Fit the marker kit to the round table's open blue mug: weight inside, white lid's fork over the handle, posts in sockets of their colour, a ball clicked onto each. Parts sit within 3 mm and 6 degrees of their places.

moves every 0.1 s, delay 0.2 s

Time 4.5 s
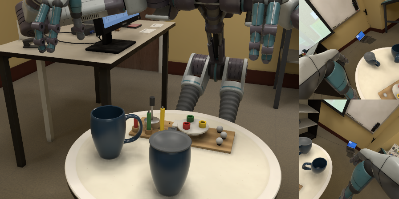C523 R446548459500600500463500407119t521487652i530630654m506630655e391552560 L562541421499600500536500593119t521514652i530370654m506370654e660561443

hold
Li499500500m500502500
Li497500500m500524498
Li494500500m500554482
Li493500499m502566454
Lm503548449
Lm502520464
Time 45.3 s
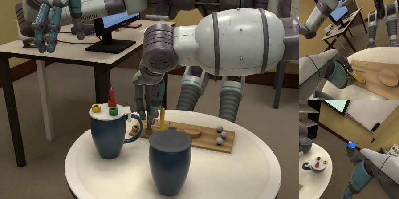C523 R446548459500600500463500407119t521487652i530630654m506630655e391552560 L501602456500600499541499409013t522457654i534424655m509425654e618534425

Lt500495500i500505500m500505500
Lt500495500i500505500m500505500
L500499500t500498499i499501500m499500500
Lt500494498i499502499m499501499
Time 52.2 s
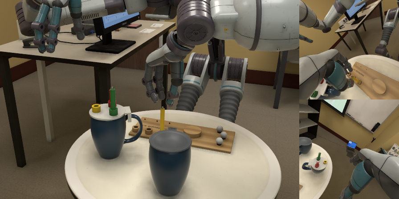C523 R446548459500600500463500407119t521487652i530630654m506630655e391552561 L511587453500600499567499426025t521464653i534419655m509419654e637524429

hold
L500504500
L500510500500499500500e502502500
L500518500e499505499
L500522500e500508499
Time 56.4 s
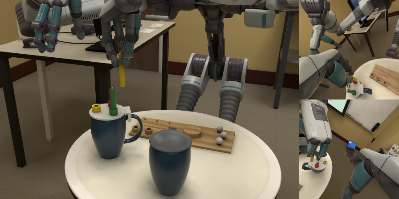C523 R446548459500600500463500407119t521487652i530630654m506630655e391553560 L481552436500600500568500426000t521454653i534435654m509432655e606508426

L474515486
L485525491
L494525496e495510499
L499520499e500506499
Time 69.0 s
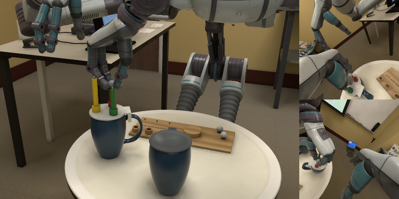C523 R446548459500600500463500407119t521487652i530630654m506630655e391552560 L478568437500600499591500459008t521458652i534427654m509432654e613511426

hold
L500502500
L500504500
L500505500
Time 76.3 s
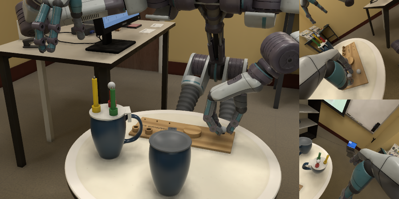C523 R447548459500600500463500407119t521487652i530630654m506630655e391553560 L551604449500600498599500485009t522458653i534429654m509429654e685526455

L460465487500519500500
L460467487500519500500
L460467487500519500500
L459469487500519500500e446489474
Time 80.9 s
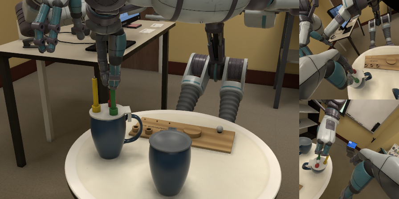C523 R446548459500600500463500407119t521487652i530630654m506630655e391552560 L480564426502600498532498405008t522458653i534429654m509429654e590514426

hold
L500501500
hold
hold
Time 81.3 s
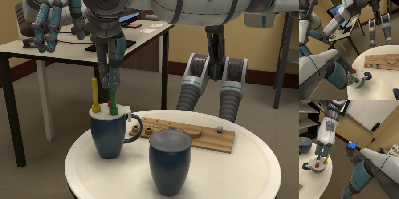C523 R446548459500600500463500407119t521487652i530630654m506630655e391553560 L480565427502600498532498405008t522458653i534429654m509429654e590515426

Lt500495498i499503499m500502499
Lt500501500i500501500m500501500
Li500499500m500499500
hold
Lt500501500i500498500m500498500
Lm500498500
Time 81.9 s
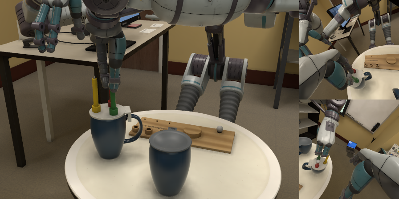C523 R446548459500600500463500407119t521487652i530630654m506630655e391553560 L480565427502600498532498405011t521460653i534428654m509429654e590515426

Lt500505500i500494500m500494500
Lt500508500i500490500m500489500
Lt500506500i499492500m500492500
Lt500503500
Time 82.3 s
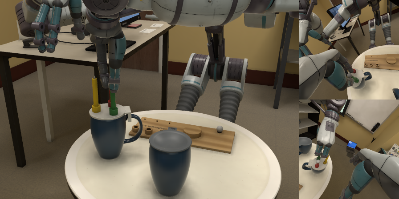C523 R446548459500600500463500407119t521487652i530630654m506630655e391553560 L480565427502600498532498405022t521464653i534422654m509422654e590515426

hold
Lt500499500
L500497500
L500491500
L501485501e500489501
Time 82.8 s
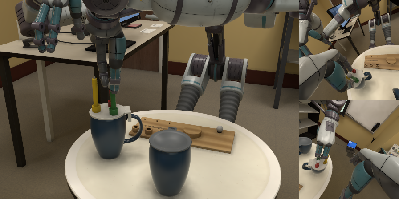C523 R446548459500600500463500407119t521487652i530630654m506630655e391553560 L480565427502600498532498405028t521466653i533418654m509418654e590515426

L502481501
L510483504500499500500
L523492509500498500500
L536504514500497501500e543501496
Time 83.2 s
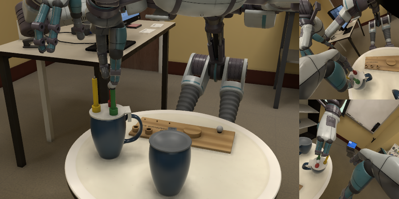C523 R446548459500600500463500407119t521487652i530630654m506630655e391553560 L481558427502600498532498405028t521466653i533418654m509418654e592511426

L545512518500496501500e553504497
L548517520501496500500e556508499
L549521520501496500500e555512501
L548524520501496500500e556511504
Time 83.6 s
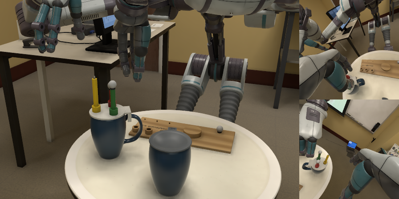C523 R447548459501600499463500407119t521487652i530630654m506630655e391552560 L497562434501600497537497407028t521466653i533418654m509418654e611512426

L548524519502496500500e553513506
L547524520502497500500e551513508
L547527519501497500500e552513511
L545527519501497501500e549514513
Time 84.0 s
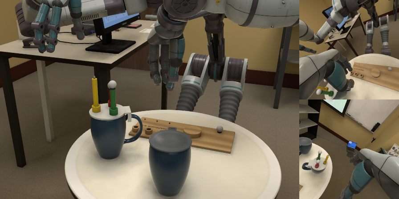C523 R446548459501600500463500407119t521487652i530630654m506630655e391553560 L516572443501600498542498409028t521466653i533418654m509418654e633517428

L545527519501496501500e550513516
L545530519501496500500e546515517
L544529517501497500500e545513519
L541531517501497500500e543515520
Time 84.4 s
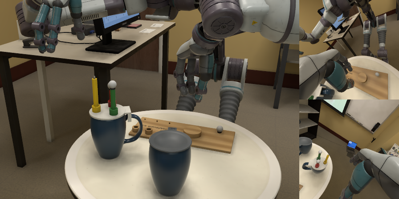C523 R446548459501600499463500407119t521487652i530630654m506630655e391553560 L534583450500600498546498411028t521466653i533418654m509418654e653522435

L538532516501497500500e538514520
L531530513501498500500e530512517
L522526509501499500500
L512519505
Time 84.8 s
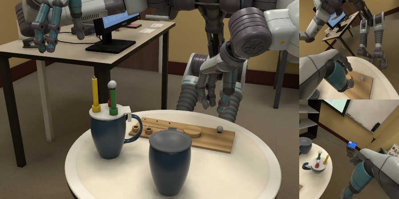C523 R446548459501600500463500407119t521487652i530630654m506630655e391553560 L550596457499600499550499413028t521466653i533418654m509418654e669528443

L505514502
L501509501
L500505500
L500502500
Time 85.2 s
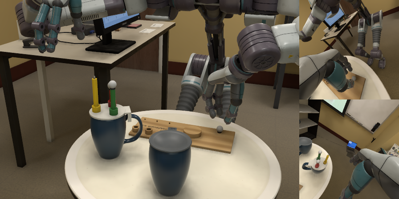C523 R446548459500600500463500407119t521487652i530630654m506630655e391553560 L553602458499600499550500413028t521466653i533418654m509418654e672531445

L500501500500499500500
hold
hold
hold
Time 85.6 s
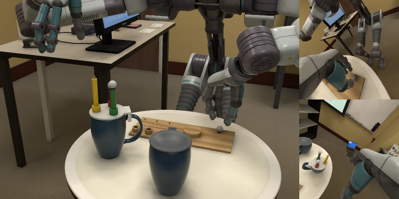C523 R446548459500600500463500407119t521487652i530630654m506630655e391553560 L553603459499600499551500414028t521466653i533418654m509418654e672531445

L499503500
L499508500
L500514500
L500518500
L500516501e497504499
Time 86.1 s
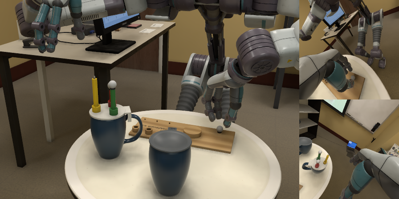C523 R446548459500600500463500407119t521487652i530630654m506630655e391553560 L553606458499600499551500414028t521466653i533418654m509418654e672533445

L500512501
L500506500
L500504500
hold
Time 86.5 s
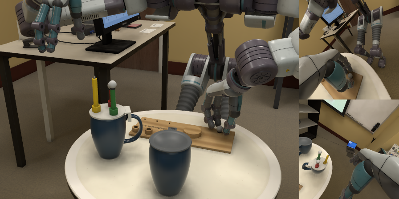C523 R446548459500600500463500407119t521487652i530630654m506630655e391553560 L553611459499600499551500414028t521466653i533418654m509418654e671534445

hold
L500500500
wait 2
Lt500498500i500503500m500503500
Lt500496500i500504500m500505500
Li500504500
Lt500497500i500505500m500505500
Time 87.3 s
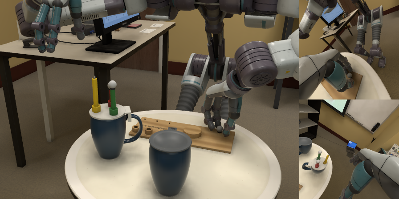C523 R446548459500600500463500407119t521487652i530630654m506630655e391553560 L553611459499600499551500414024t521464653i533420654m509420654e671534445

Lt500497500i500505500m500505500
Li500505500m500505500
Lt500497500i500505500m500505500
Lt500497500i500505500m500505500
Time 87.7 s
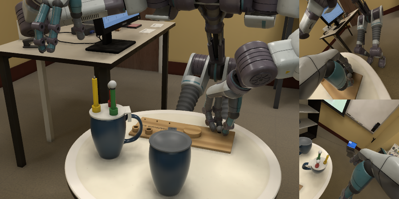C523 R446548459500600500463500407119t521487652i530630654m506630655e391553560 L553611459499600499551500414014t522460653i533426655m509427654e671534445

Lt500501500i500503500m500505500
Lt500498499i500501499m500501499
Lt501492498i499502499m500501498
Lt501490498m500501498
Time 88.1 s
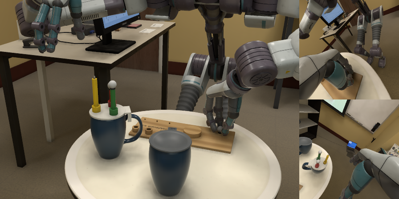C523 R446548459500600500463500407119t521487652i530630654m506630655e391553560 L553611459499600499551500414011t521461653i534429655m509431655e671534445

Lt501492498i499503499
L500499500i499505498m500503499
L500496500t500493498m500504499
L499491500
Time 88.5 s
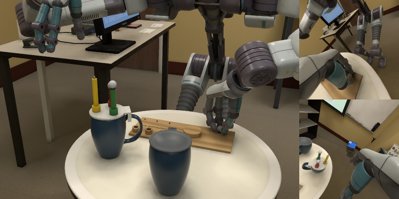C523 R446548459500600500463500407119t521487652i530630654m506630655e391553560 L553611459499600499551500414009t522458653i533428655m509429654e671534445

L492483498
L482473494t501492498
L471466490e476486485
L464464488e466482481
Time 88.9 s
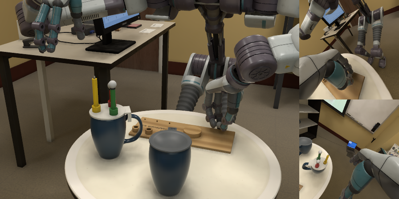C523 R447548459500600500463500407119t521487652i530630654m506630655e391553560 L550605458499600499551500414009t521459653i533429654m509430654e669532443

L459464486t501491498
L457465486i499505499
L456465485t501490497m499504498
L456466486500499500500i499506498e458483485
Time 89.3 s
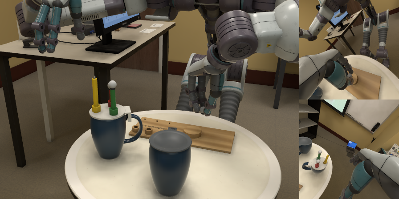C523 R446548459500600500463500407119t521487652i530630654m506630655e391553560 L534590452499600500551500414009t521458653i533429654m509430654e654526435

L456468486e457481487
L455468485
L454470485499500500500
L454469485e454484492
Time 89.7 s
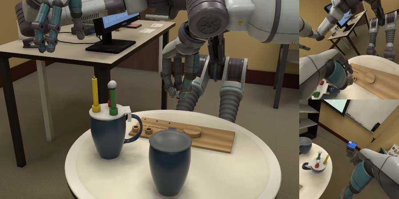C523 R446548459500600500463500407119t521487652i530630654m506630655e391552560 L518578447500600500551500414008t521458653i533429655m508431654e641521430

L453469485e453482494
L453470485e453484496
L453472485e452486498
L452472484e450487500
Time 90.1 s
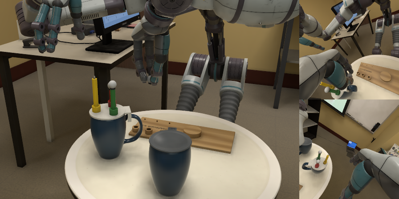C523 R446548459500600500463500407119t521487652i530630654m506630655e391553560 L497564440500600500551500414008t521458652i533429655m508431654e617513426

L452475484e449488502
L453479485e450490504
L459485487e456492505
L469494490e468495505
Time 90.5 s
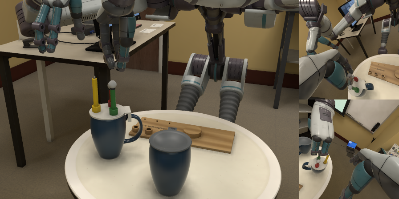C523 R446548459500600500463500407119t521487652i530630654m506630655e391553560 L478553433500600500551500414008t521458652i533429655m508431654e597509426

L481503494e481500503
L492506497e493502501
L499509499
L500506499
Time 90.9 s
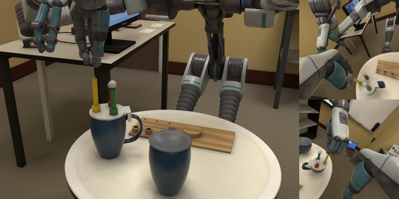C523 R446548459500600500463500407119t521487652i530630654m506630655e391553560 L469553430500600500551500414008t521458652i533429655m508431654e587508427

hold
hold
hold
L501500500
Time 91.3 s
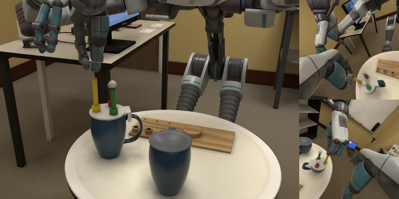C523 R446548459500600500463500407119t521487652i530630654m506630655e391552560 L469554430500600499551500414008t521458652i533429655m508431654e587509427

hold
hold
hold
L500503501
L500506503499500500500
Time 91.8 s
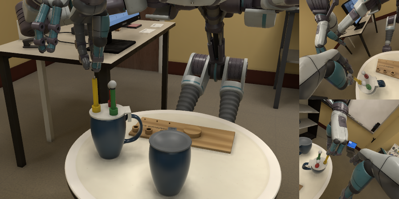C523 R446548459500600500463500407119t521487652i530630654m506630655e391552560 L469554430500600499551500414008t521458652i533429655m508431654e587509427

L500509503
L500510502
L500511500
L499510499
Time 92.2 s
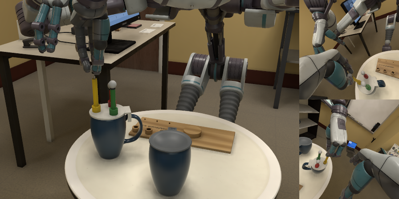C523 R446548459500600500463500407119t521487652i530630654m506630655e391552560 L469557431500600498551499414008t521458652i533429655m508431654e588511427

L499507499
L500504500
Li499507498m500502500
hold
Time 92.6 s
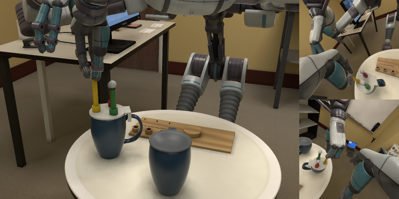C523 R446548459500600500463500407119t521487652i530630654m506630655e391552560 L469560431500600498551499414008t521458652i533429654m508431654e588512427

L500500500
L500498500
L500496500
L500494500e500493501
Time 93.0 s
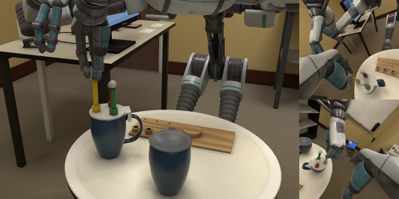C523 R446548459500600500463500407119t521487652i530630654m506630655e391552560 L469560431500600498551499414008t521458652i534429655m508431654e588512427

hold
hold
hold
hold
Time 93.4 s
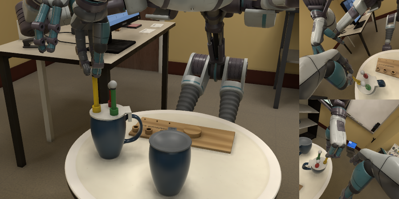C523 R446548459500600500463500407119t521487652i530630654m506630655e391552560 L469558431500600498551499414008t521458652i534429655m508430654e588510427

L500502499
L500504499
L500505500
L500504500
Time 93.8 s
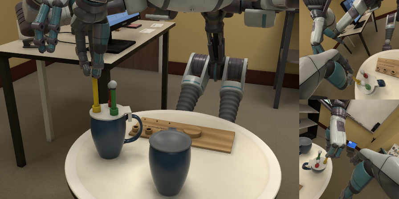C523 R446548459500600500463500407119t521487652i530630654m506630655e391552560 L469559431500600498551499414008t521458652i534429655m508430654e588511427

hold
hold
hold
Lt501495499i499503499m500502499
Lt500501500i500501500m500501500
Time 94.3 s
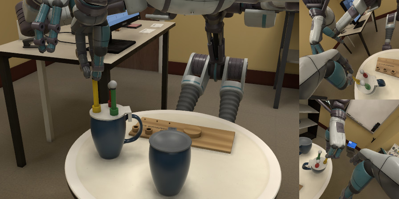C523 R446548459500600500463500407119t521487652i530630654m506630655e391552560 L469560431500600498551499414008t521458652i534429655m508430654e588512427

Li500499500m500499500
hold
Lt500500499i500498500m500498500
Lt500501500m500498500
Lt500505500i500494500m500493500
Lt500510501i500489500m500486500
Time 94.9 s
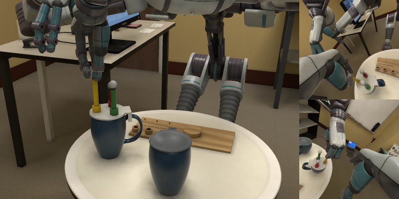C523 R446548459500600500463500407119t521487652i530630654m506630655e391552560 L469560431500600498551499414012t521460652i534427655m508429654e588512427

Lt500507501i500492500m500490501
Lm501495501
Lt501499500m501500500
hold
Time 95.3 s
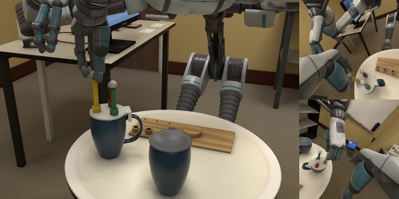C523 R446548459500600500463500407119t521487652i530630654m506630655e391552560 L469560431500600498551499414030t521468653i534418655m509417655e588512427

L500497500
L500492500t500499500
L499482500
L499470500e498484503
L501459500e498477504
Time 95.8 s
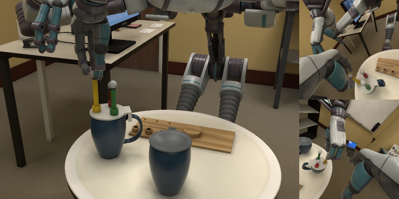C523 R446548459500600500463500407119t521487652i530630654m506630655e391552560 L469557431500600498551499414028t522466653i534418655m509418654e587510427

L504451500e499475505
L512451500e507476504
L523455498e519480502
L534466497e529484500
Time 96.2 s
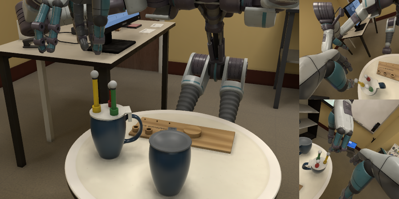C523 R446548459500600500463500407119t521487652i530630654m506630655e391552560 L471539431499600498551499414028t521466653i534418655m509418655e588501429

L539477497e534492498
L536489498e533498498
L527494498e526499499
L518499499e516501499
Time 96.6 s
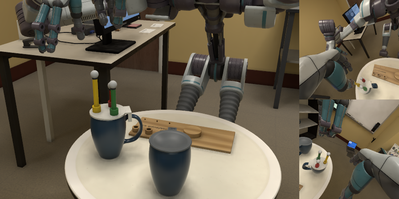C523 R447548459500600499463500407119t521487652i530630654m506630655e391552560 L485528430499600498551499414028t521466653i534418655m509418654e601497429

L510500500e509499500
L507500500
L505500500
hold
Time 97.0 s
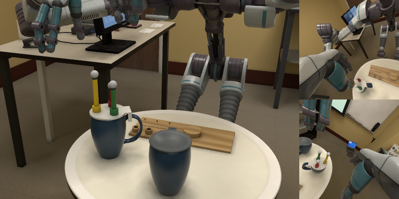C523 R446549459501600500463500407119t521487652i530630654m506630655e391553560 L490528430499600498551499414028t521466653i534418655m509418654e606497429

hold
hold
hold
hold
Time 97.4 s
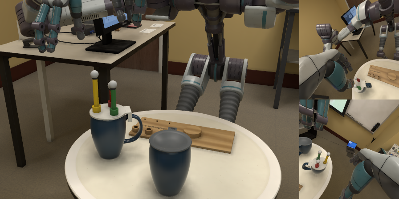C523 R446548459500600500463500407119t521487652i530630654m506630655e391553560 L491528430499600498551499414028t521466653i534418655m509418654e607497429

hold
hold
hold
hold
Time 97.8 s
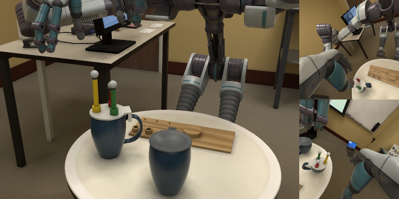C523 R446548459500600500463500407119t521487652i530630654m506630655e391553560 L491528430500600498551499414028t521466653i534418655m509418654e607497429

hold
hold
hold
hold
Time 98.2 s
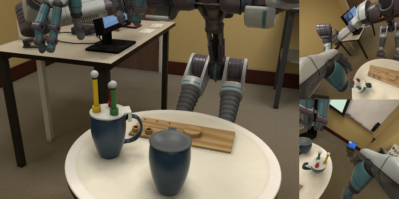C523 R446548459500600500463500407119t521487652i530630654m506630655e391553560 L491528430500600498551499414028t521466653i534418655m509418654e607497429

done
